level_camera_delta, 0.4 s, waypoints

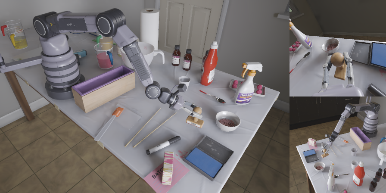R 208 534 599, 89 43 -16, -17 0 -99, 32. Camera 633, 0 61 79, 100 0 0

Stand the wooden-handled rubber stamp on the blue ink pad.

R502490386500525500468
